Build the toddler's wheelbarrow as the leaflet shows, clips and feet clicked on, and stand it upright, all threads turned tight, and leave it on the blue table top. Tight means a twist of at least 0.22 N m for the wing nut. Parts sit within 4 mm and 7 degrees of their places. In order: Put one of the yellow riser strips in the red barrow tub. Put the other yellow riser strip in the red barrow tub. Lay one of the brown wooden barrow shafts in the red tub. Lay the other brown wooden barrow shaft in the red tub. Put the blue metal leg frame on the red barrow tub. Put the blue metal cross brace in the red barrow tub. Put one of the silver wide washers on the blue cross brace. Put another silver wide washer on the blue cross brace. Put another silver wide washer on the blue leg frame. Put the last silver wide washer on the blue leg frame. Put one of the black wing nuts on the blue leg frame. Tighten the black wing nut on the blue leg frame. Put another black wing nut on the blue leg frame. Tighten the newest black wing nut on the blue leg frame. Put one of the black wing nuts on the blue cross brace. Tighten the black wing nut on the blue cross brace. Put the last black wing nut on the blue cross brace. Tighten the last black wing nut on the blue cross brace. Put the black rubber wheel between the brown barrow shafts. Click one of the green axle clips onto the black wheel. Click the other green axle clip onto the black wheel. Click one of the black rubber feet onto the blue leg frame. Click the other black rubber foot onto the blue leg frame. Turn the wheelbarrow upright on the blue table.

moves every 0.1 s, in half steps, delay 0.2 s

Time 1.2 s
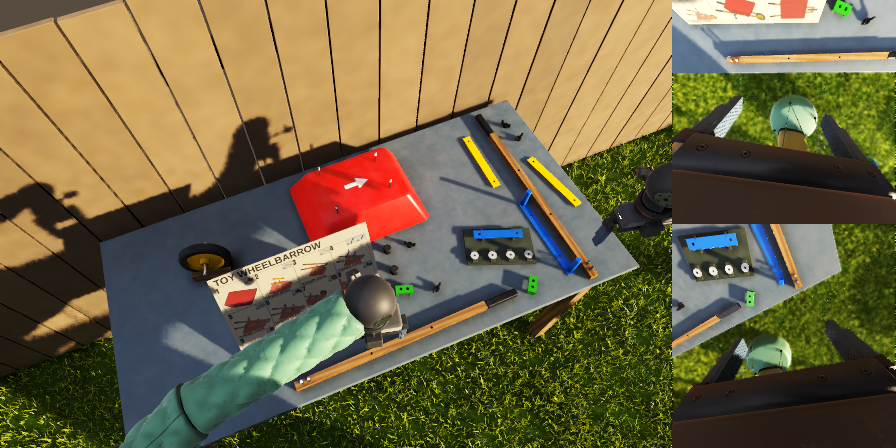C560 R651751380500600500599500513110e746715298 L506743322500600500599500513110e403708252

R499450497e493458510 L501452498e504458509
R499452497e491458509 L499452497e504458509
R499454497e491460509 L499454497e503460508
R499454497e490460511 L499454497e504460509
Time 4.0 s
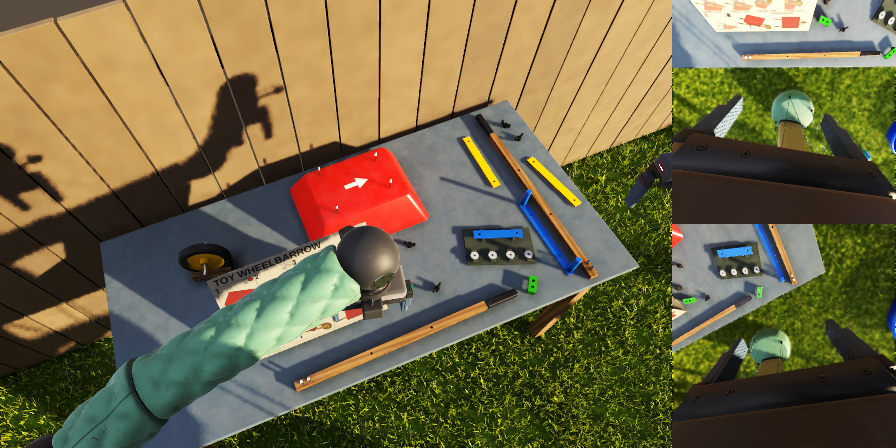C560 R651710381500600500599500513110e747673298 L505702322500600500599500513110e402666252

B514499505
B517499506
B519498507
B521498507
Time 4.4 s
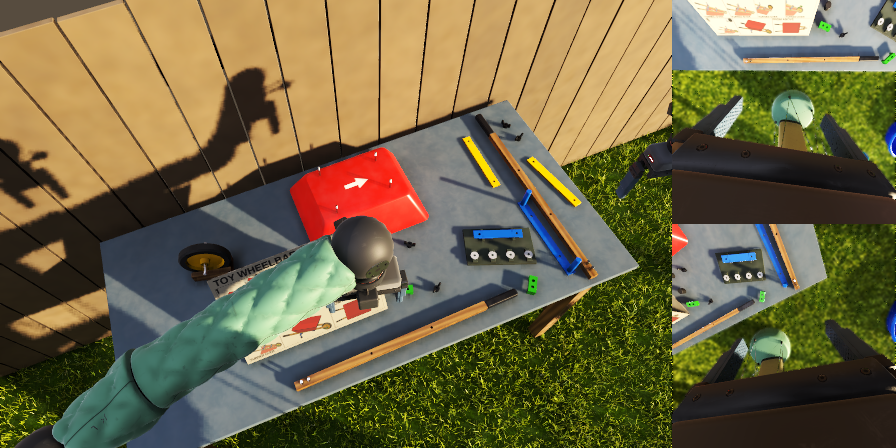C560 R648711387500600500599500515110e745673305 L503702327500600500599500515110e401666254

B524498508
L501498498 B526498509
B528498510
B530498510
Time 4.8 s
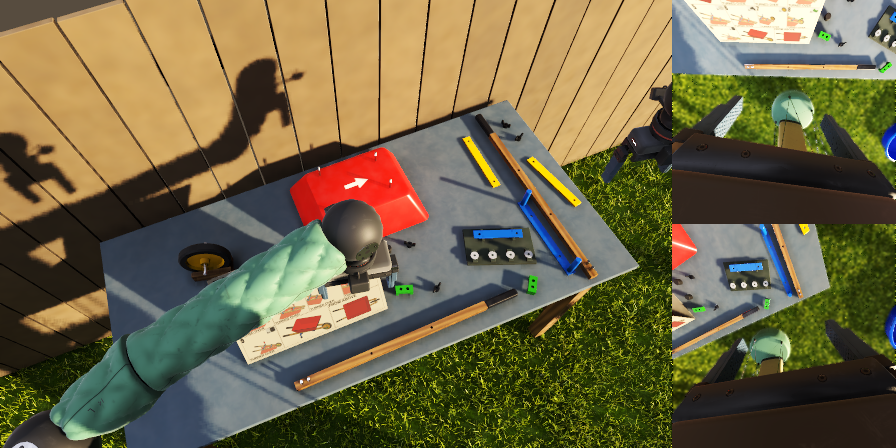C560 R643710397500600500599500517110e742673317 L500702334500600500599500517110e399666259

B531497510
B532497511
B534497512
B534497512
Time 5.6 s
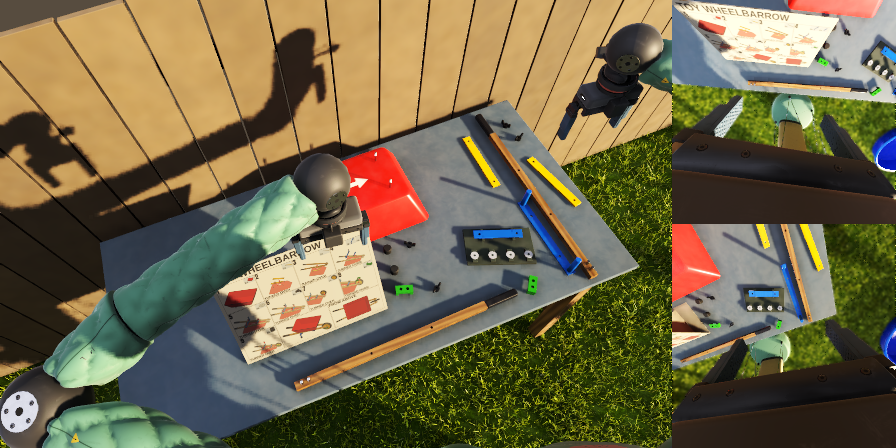C560 R627711428500600500597500523110e731673354 L488702356500600500597500523110e393666274

B536497512
B534497512
B534497512
B535497512
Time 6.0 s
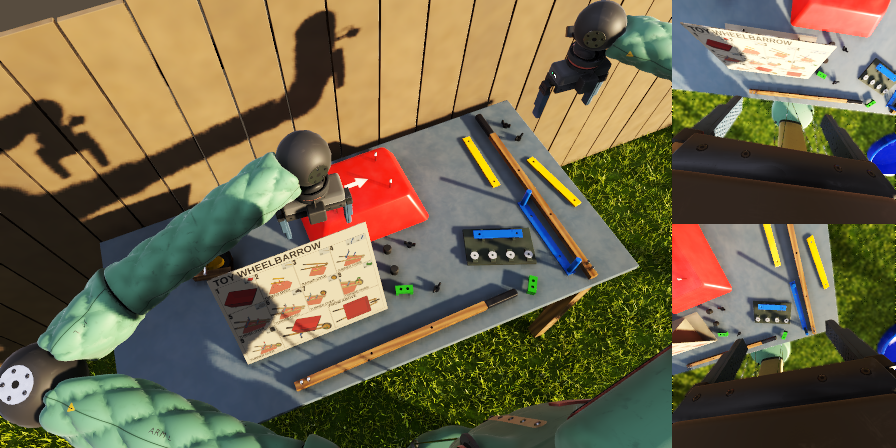C560 R617711445500600500596500527110e724673375 L481703367500600500596500527110e389666282

B532498511
B531498511
B530498510
B529497510
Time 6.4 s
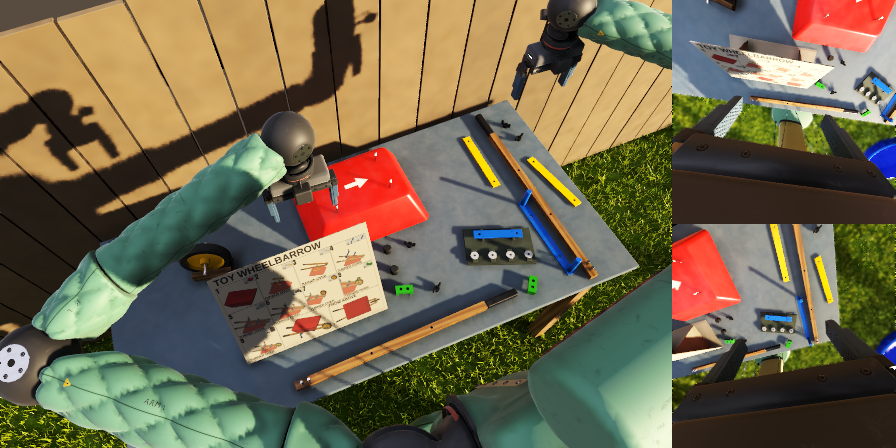C560 R607711460500600500595500530110e716673393 L474702377500600500595500530110e385666289

B526498509
B524498509
B522498507
B519498506
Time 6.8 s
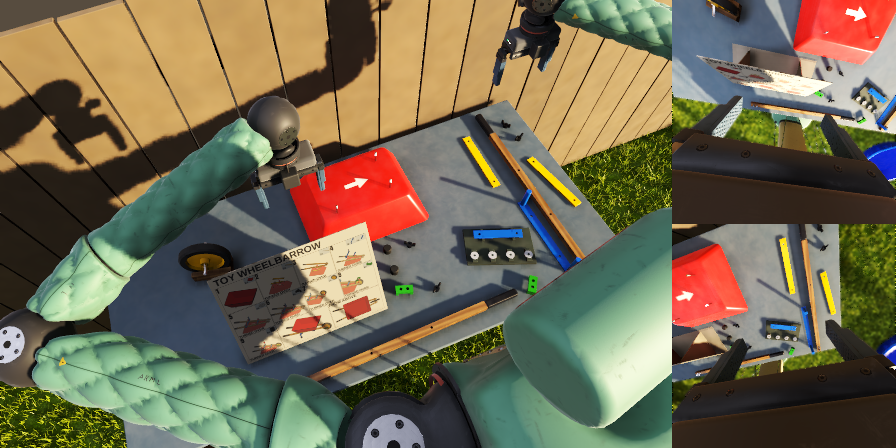C560 R599711472500600500594500533110e709673409 L468703386500600500594500533110e381666295

B517499506
B515499506
B512499504
B509499503
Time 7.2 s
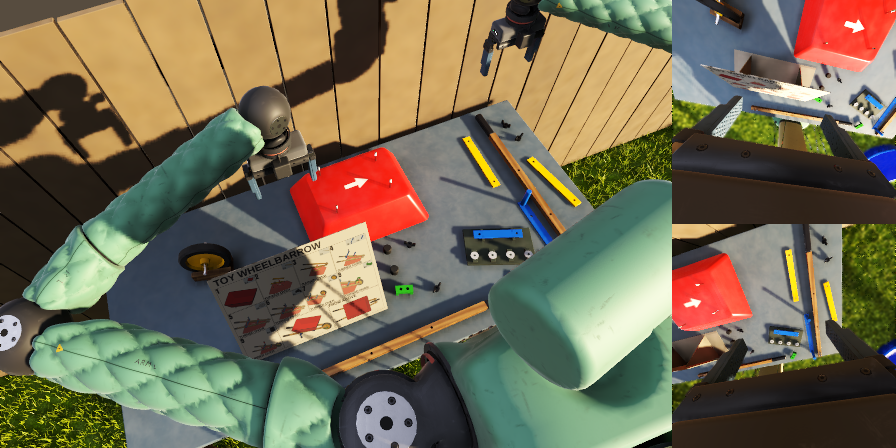C560 R593710480500600500594500535110e704673420 L463702391500600500594500535110e378666300

B506499502
hold
hold
hold
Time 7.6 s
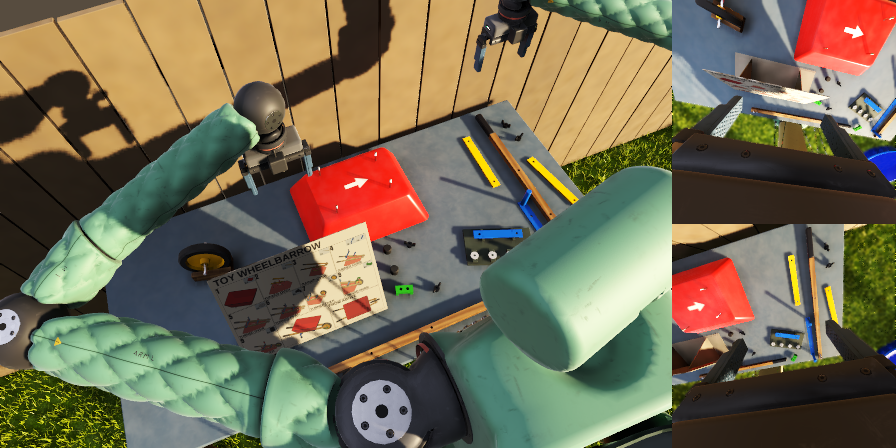C560 R590711484500600500593500536110e702673425 L461703394500600500594500535110e377666302

hold
hold
hold
R503516499500500500460
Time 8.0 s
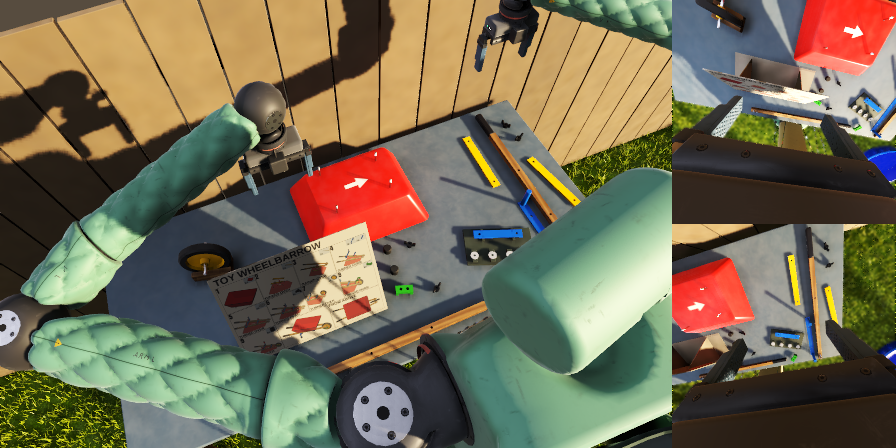C560 R590710484500600500593500535110e702673425 L462702394500600500594500535110e377666302

R507536499500500500460
R512570502500500500460
R514600503500502500462
R518622505
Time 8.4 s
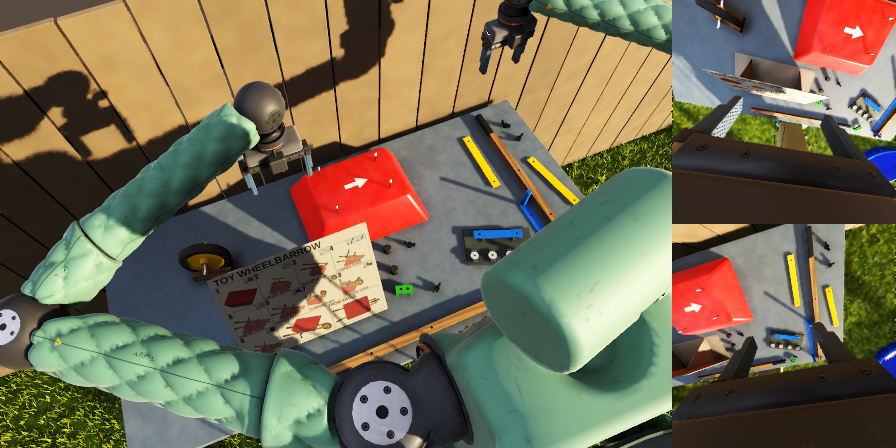C560 R591716484500600500593500536069e702674425 L461703394500600500594500535110e377666302

R520628506e498542499
R521632507e502540496
R520628506502502501500e496540500
R519628503
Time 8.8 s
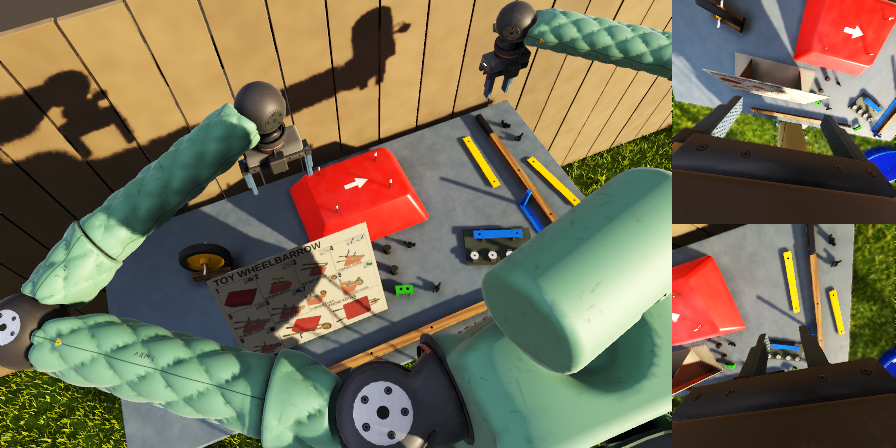C560 R595742486500600499594500535042e705683423 L462702394500600500594500535110e377666302

R518628505
R520628506
R520628506
R520628506502502501500
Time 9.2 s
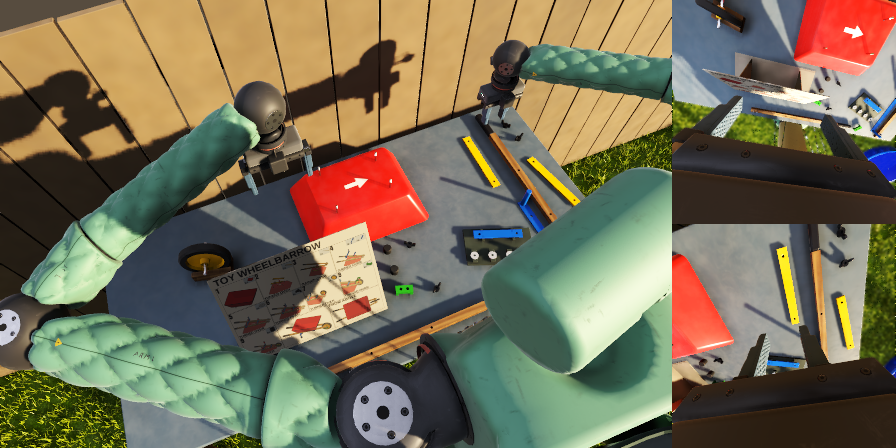C560 R599770488500600499594500534042e705691422 L462702394500600500594500535110e377666302

R517628507e472550510
R512624504e468546513
R508610502
R505584498
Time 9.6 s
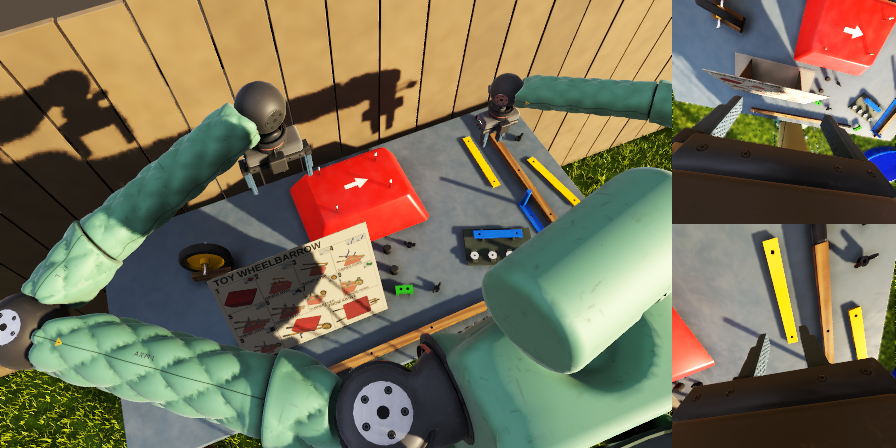C560 R603798489500600500594500533042e703701422 L462702394500600500594500535110e377666302

R502552496
R499520497
hold
R498496499
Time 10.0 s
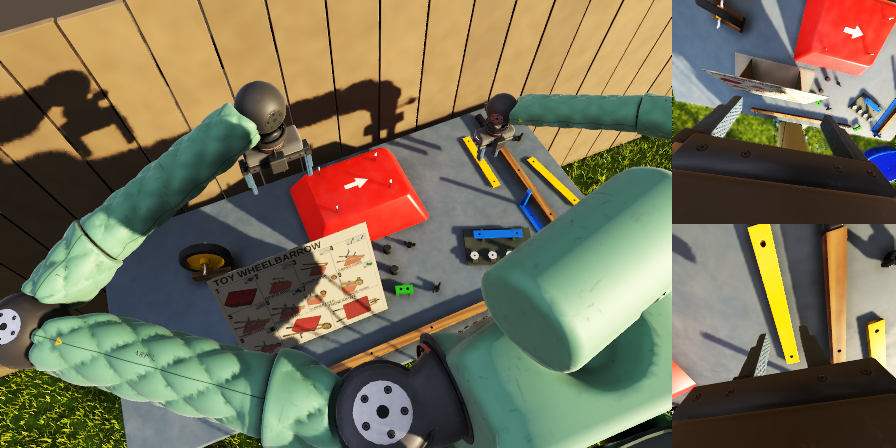C560 R604815490500600500594500533042e699708422 L462702394500600500594500535110e377666302

hold
hold
hold
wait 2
R500492496
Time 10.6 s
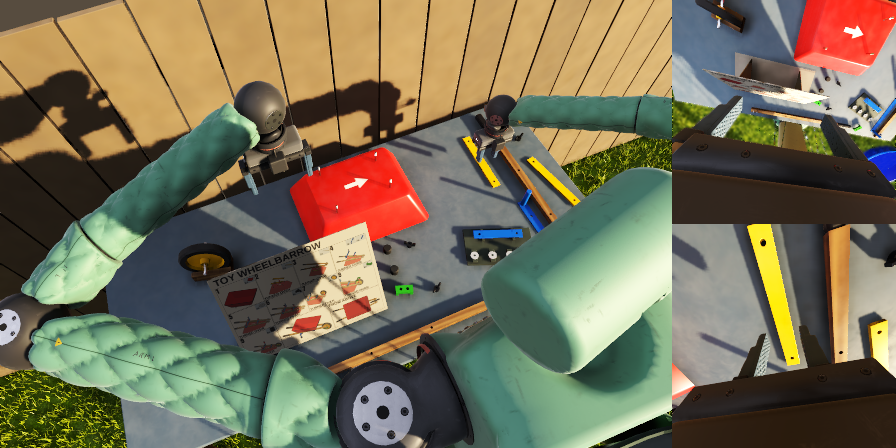C560 R604815490500600500594500533042e699709423 L462702394500600500594500535110e377666302

hold
hold
hold
R498510499
R498524499
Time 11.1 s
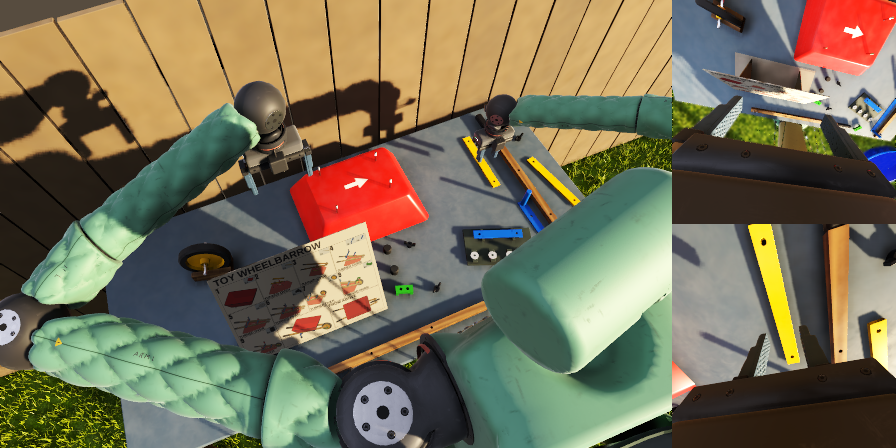C560 R604814489500600500594500533042e699708422 L462702394500600500594500535110e377666302

R499538497
R501542498
R501538498
R501526498
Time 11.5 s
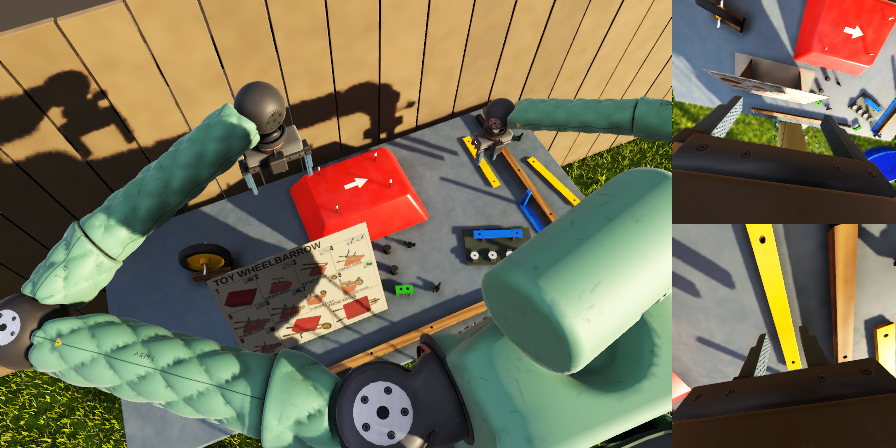C560 R603819490500600500594500533042e698711423 L462702394500600500594500535110e377666302

R501510498
hold
hold
R499496497500500500460
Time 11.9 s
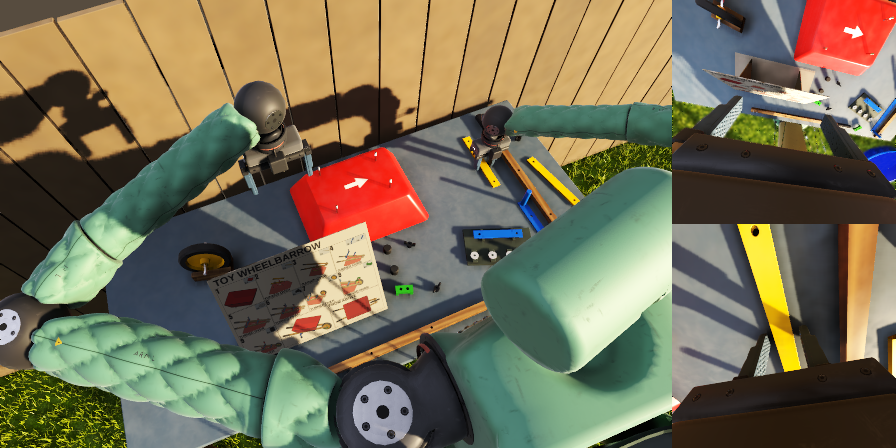C560 R604826490500600500594500533042e696713423 L462702394500600500594500535110e377666302

R499496497500500500460
R501496498500500500460
R501496498501500498468
hold
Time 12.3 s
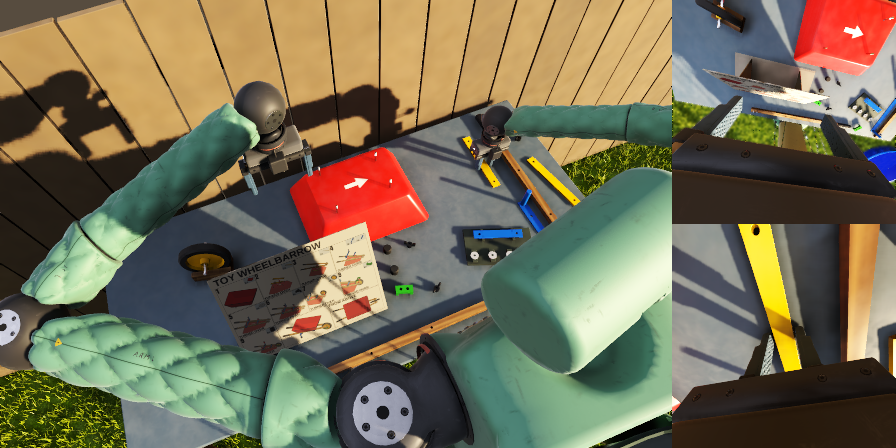C560 R603826489500600500594500533025e696713423 L462702394500600500594500535110e377666302

R498498499500500500500
hold
hold
hold
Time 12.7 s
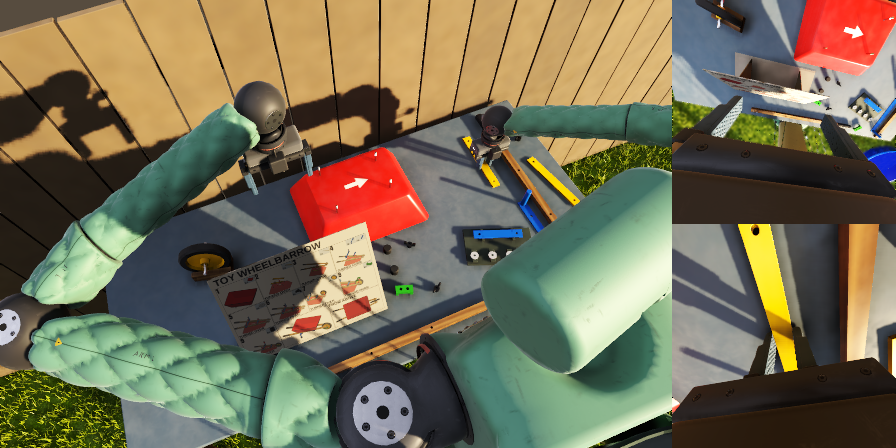C560 R603826490500600500594500533025e696713423 L462702394500600500594500535110e377666302

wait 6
R499482497
R499462497
R496428498500502500500
R491400495500506500500
R479382493500510500500e504458509
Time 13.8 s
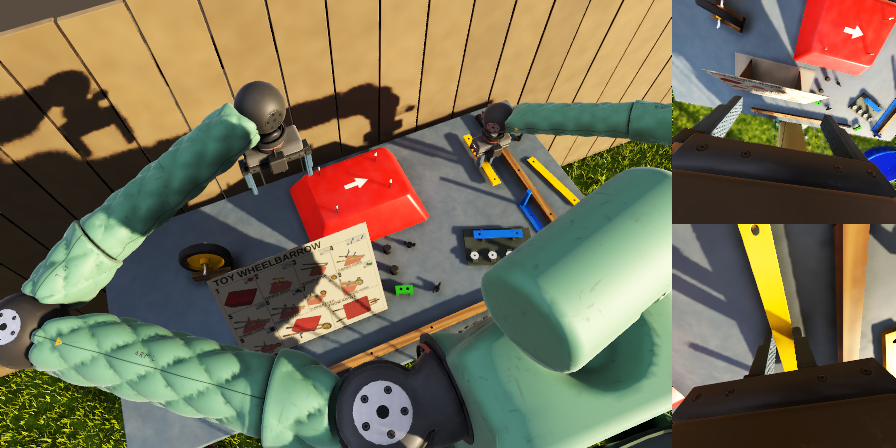C560 R603821489500600500594500533025e697712423 L462702394500600500594500535110e377666302

R462380491500514500500e491460518
R443388488500522500500
R425402483498530499500
R406422480498538499500
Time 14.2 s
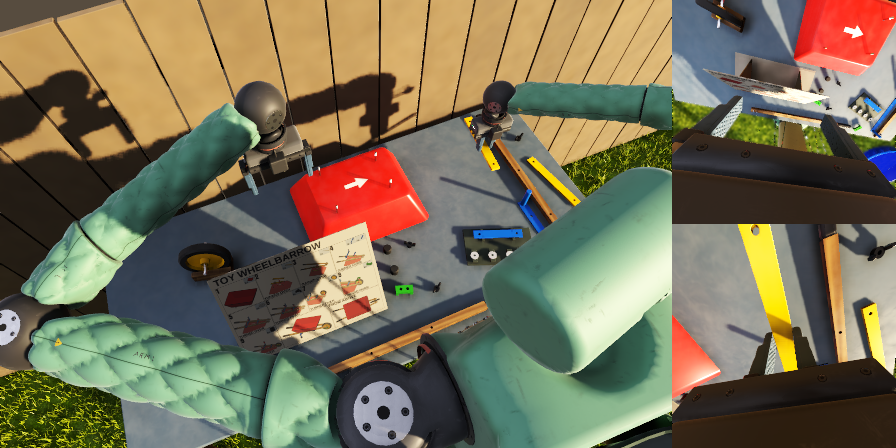C560 R597798488500600501597500525025e700703423 L462702394500600500594500535110e377666302

R393440480500544500500
R384462475500548500500
R381478473500548500500
R378490474502548501500e399518546
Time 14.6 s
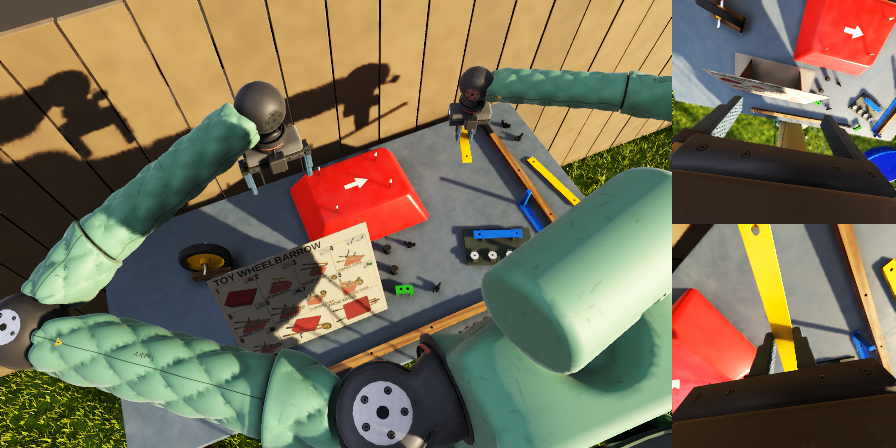C560 R577783485500600500600500495025e691701430 L461703394500600500594500535110e377666302

R376494473502550501500e394524542
R380496475502550501500e390526537
R380498475500550500500
R380496475500550500500
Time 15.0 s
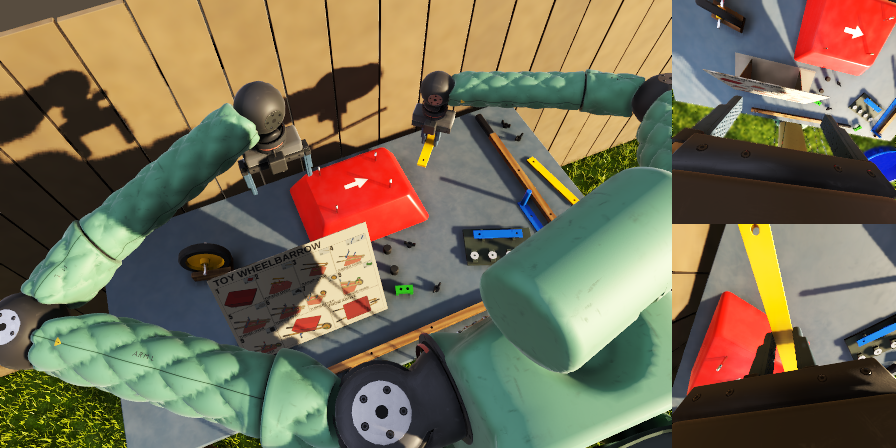C560 R551781479500600500592500460025e672704438 L461702394500600500594500535110e377666302

R376496473501552503500
R378498474501552503500
R382498476502550501500
R380498475500550500500
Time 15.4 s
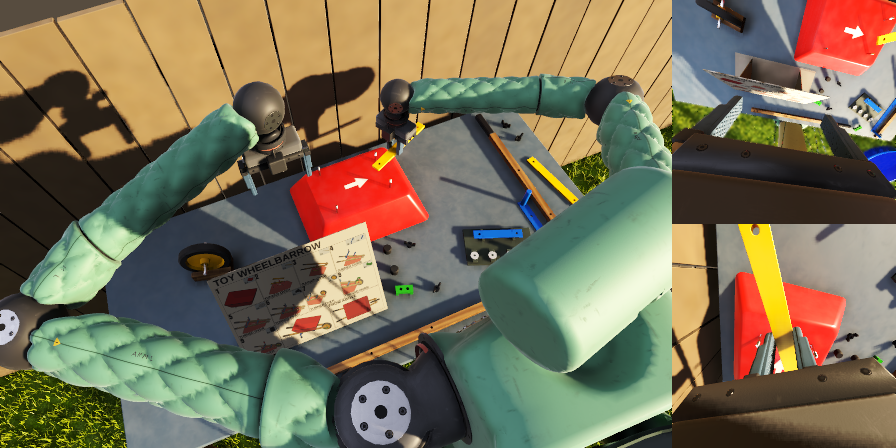C560 R525781474500600500571500429025e650710444 L461703394500600500594500535110e377666302

R384496475500550500500
R390500476502546501500
R403506478502540501500
R446518487502524501500
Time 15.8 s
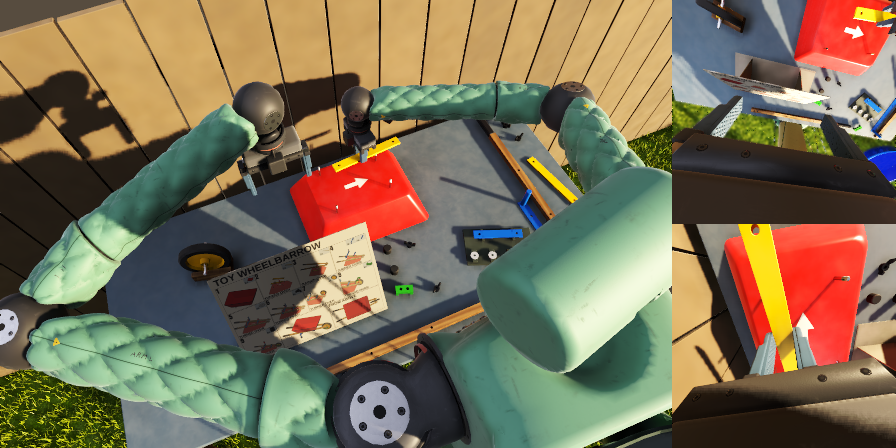C560 R499781469501600499540499408025e626714446 L461703394500600500594500535110e377665302

R482524495
R502518501501502503500
R504504500
R504498497500500500500
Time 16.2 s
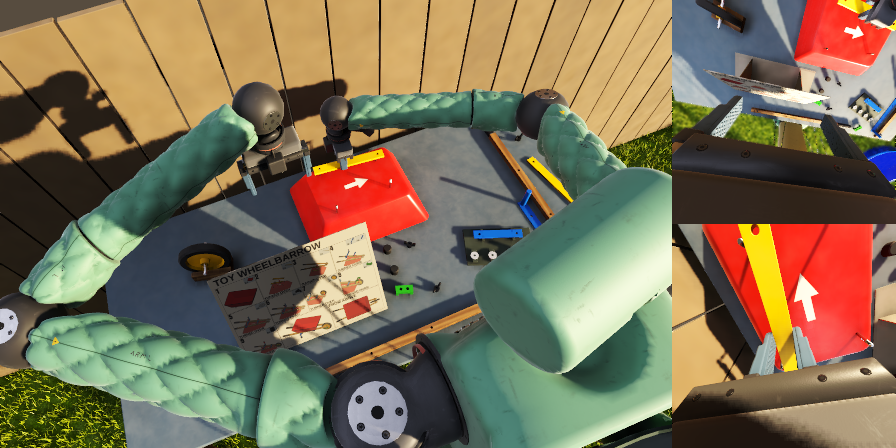C560 R488786467500600500526500404025e613717444 L461703394500600500594500535110e377665303

hold
hold
hold
hold
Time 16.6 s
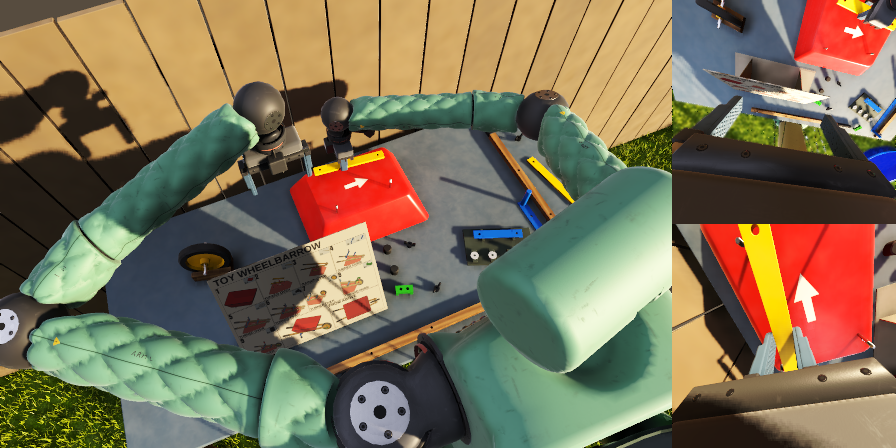C560 R488786467500600500526500403025e613718444 L461703394500600500594500535110e377665302

hold
R504496500
R506496501
hold
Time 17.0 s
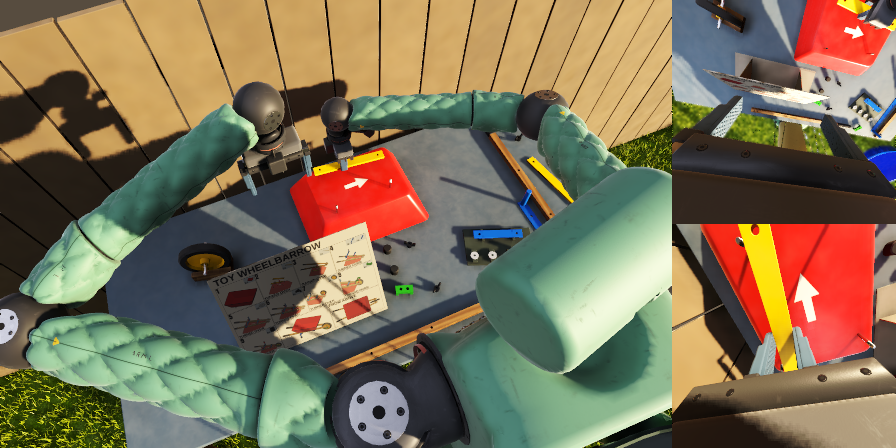C560 R488786467500600500526500404025e613718444 L461703394500600500594500535110e377665302

hold
R504496497
hold
R502496501
R498496508
R496498516
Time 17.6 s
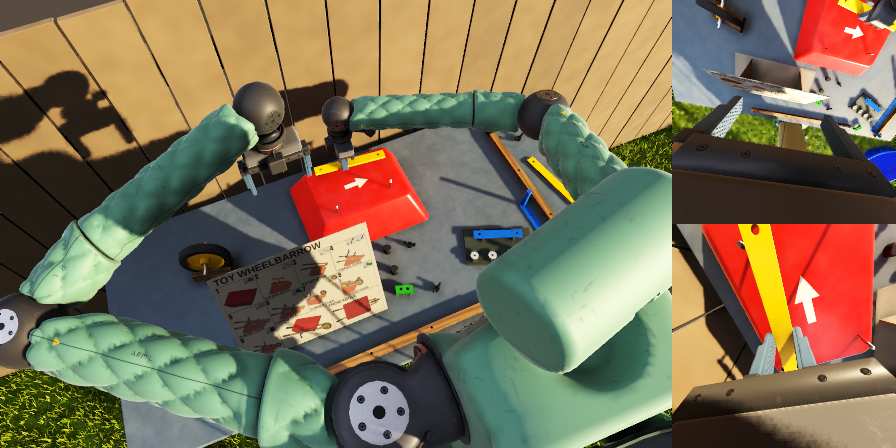C560 R489786467500600500526500404025e614718444 L461703394500600500594500535110e377665302

R494498520
R494500520
R499502511
R501504503
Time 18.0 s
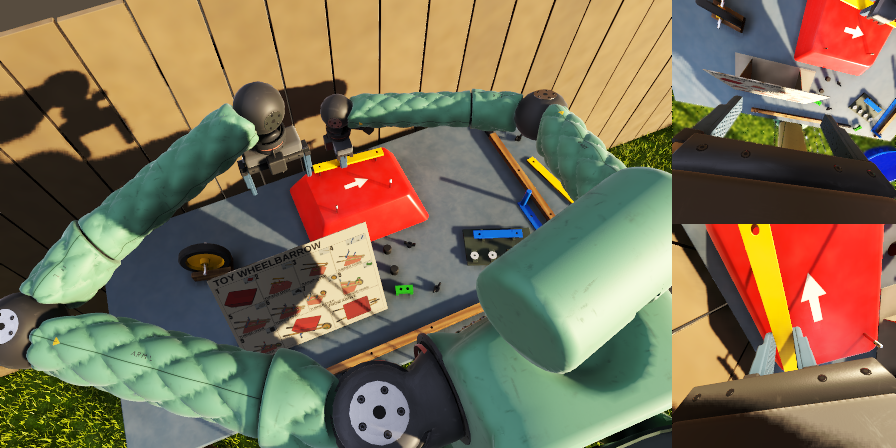C560 R488786470500600500526500404025e612718444 L461703394500600500594500535110e377665302

R503506499
R503506499
R504504497
hold
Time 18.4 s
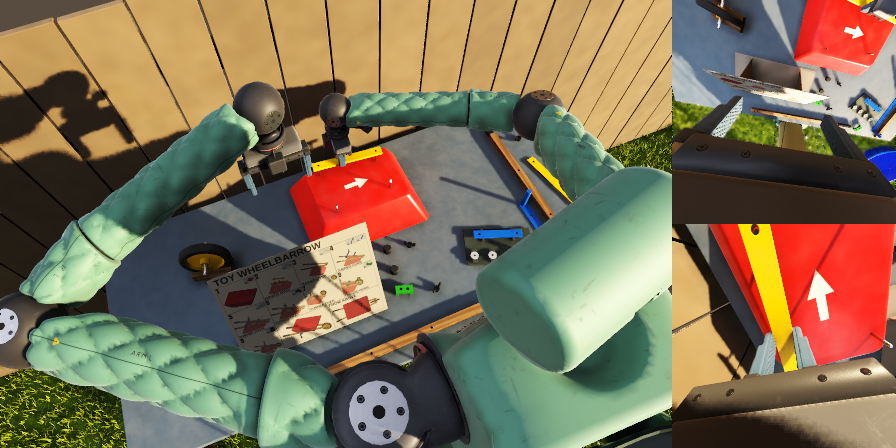C560 R487788472500600500526500404025e610718444 L461703394500600500594500535110e377665302

hold
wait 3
R501498498
hold
R501496498
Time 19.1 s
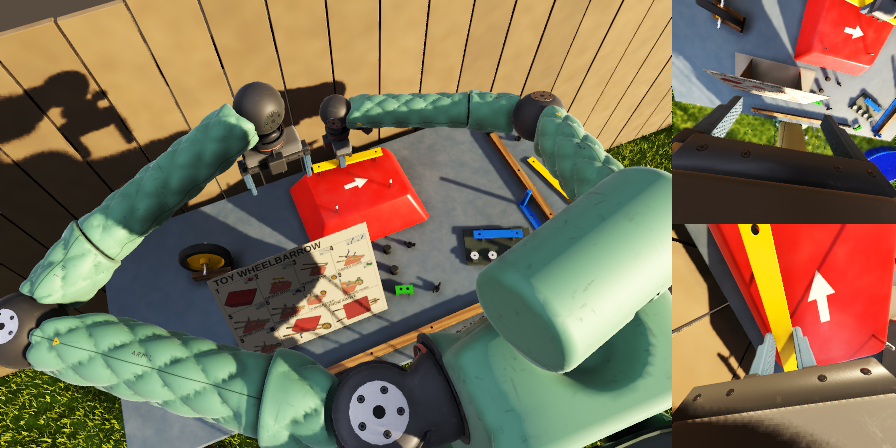C560 R487789472500600500526500404025e611718444 L461703394500600500594500535110e377665302

hold
hold
R504508497
R504520497
R501528498
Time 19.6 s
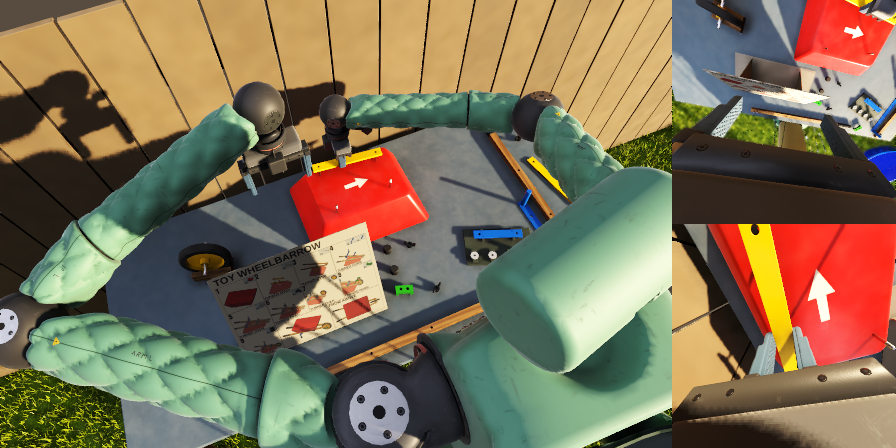C560 R487789472500600500526500404025e610718444 L461703394500600500594500535110e377665302

R501528498
R503528499
R503524499
R503512499
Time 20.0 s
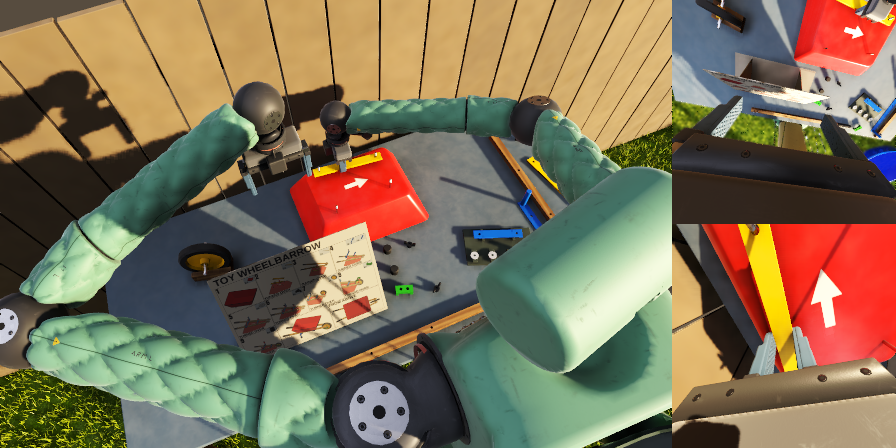C560 R487795472500600500526500404025e610721443 L461703394500600500594500535110e377665302

R502502496
hold
hold
R503498499500500500517
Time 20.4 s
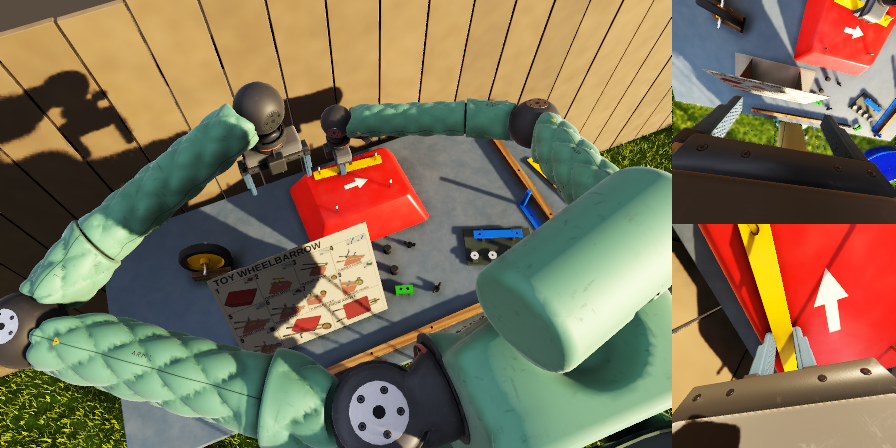C560 R487798472500600500526500404025e609723442 L461703394500600500594500535110e377665302

hold
hold
hold
R504494497
R504478497
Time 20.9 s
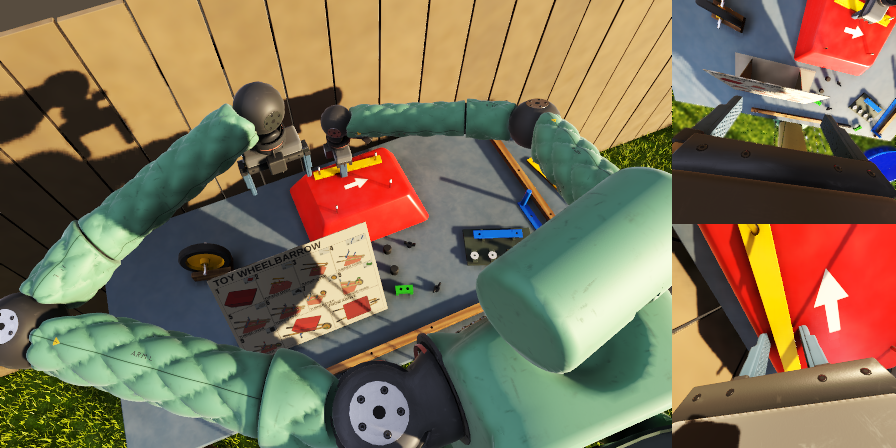C560 R487798472500600500526500404042e609723442 L461703394500600500594500535110e377665302

R505456498
R521426500500504500500
R543408500500510500500
R580418502500518500500
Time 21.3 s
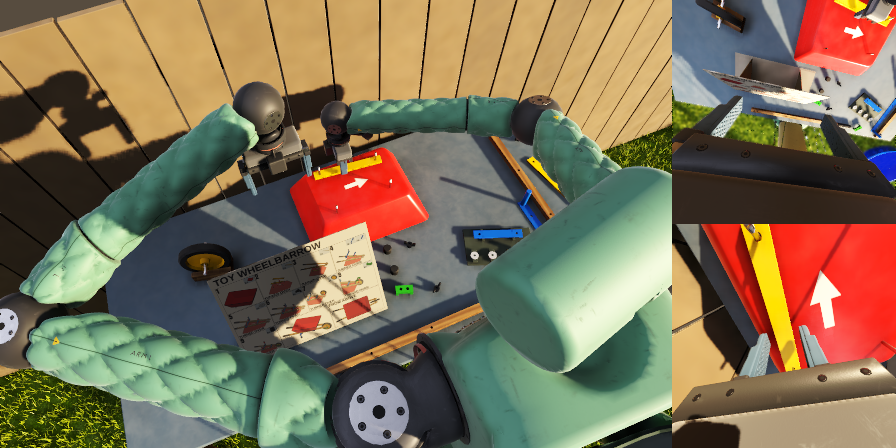C560 R488793471500600500526500403042e610721443 L461703394500600500594500535110e377665302

R613446501500524500500
R632474502500528500500
R637490502497530501500
R635498501498530499500
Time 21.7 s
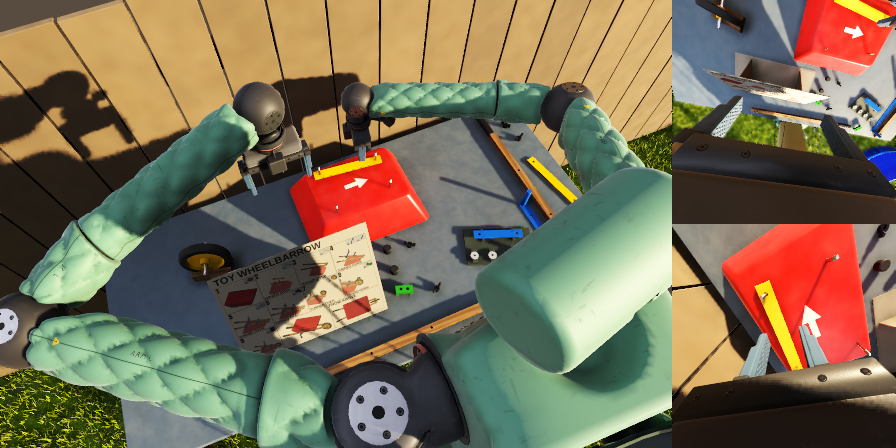C560 R506778472500600501512501401042e627714445 L461703394500600500594500535110e377665303

R635500501500530500500
R633500500500530500500
R635498501498530499500
R635496501498530499500
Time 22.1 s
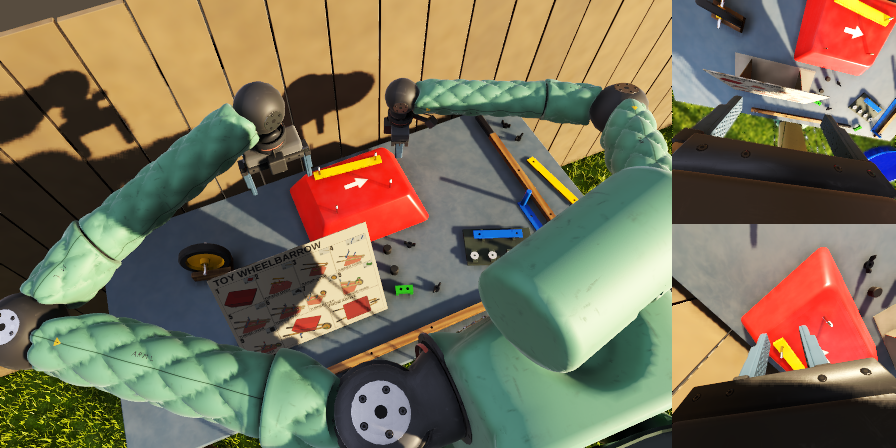C560 R534778472500600501490501400042e653714442 L461703394500600500594500535110e377665302

R640498501500530500500
R638498500500530500500
R633498500500528500500
R635500501498530499500e594474450
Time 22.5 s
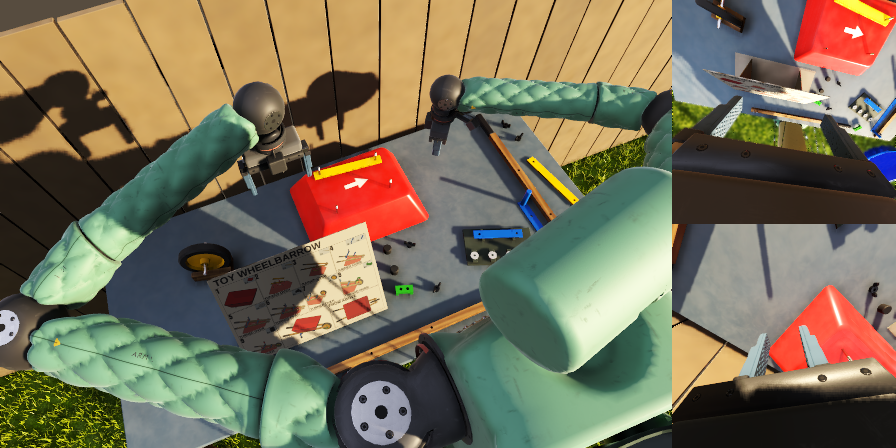C560 R562778473500600501469500405042e679712433 L461702394500600500594500535110e377666302

R631498501498530499500e586476448
R633496500500530500500e584476443
R633498500500528500500e582474439
R633496500500528500500
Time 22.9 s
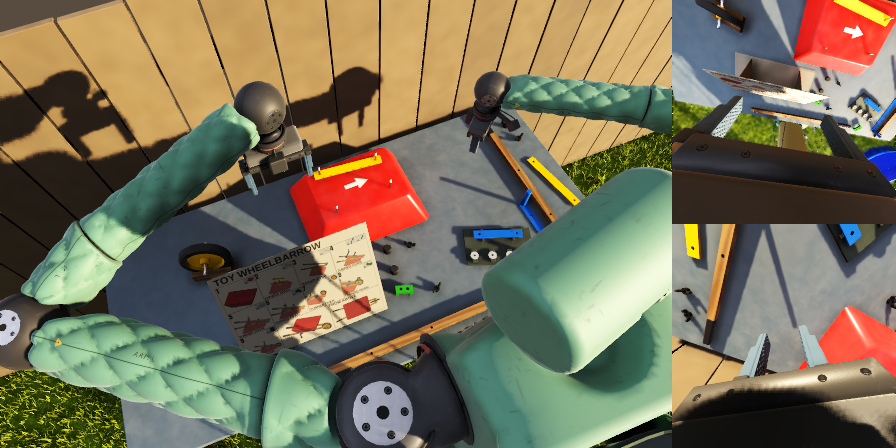C560 R590778474500600500449500414042e701706421 L462702394500600500594500535110e377666302

R632498499500530500500
R633502500501530498500
R631510501499530497500
R626528501498528499500
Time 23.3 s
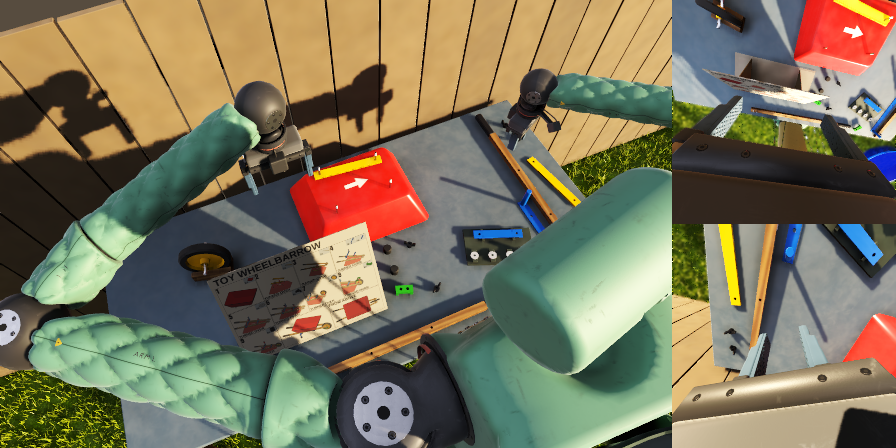C560 R619778474499600500432500427042e720699406 L462702394500600500594500535110e377666302

R617550501500526500500
R598576499500522500500
R575596499500518500500
R548608498501510498500e487526511
